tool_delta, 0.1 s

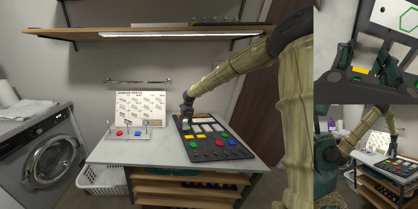R 215 476 659, -1 100 0, 100 1 10, 56. Base. Camera 539, 0 42 91, 100 0 0

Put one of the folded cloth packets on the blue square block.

R500457463500500488495 B500500500
